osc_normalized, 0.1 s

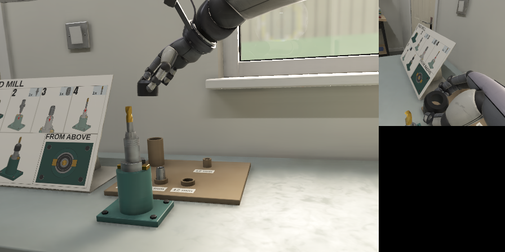R 460 -146 1031, -31 56 -77, 88 48 0, 32, tips 13 17 104, 20 61 106, 5 62 105, -8 36 47. Base. Camera -113 -314 1051, 97 16 -17, 16 -99 -4

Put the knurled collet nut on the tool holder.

[-0.049, 0.037, -0.012, -0.001, -0.001, 0.074, 0.58, 0.000, 0.000, 0.000, 0.000, 0.000, 0.000, 0.000, 0.000, 0.000, 0.000, 0.000, 0.000, 0.000, 0.000, 0.000]
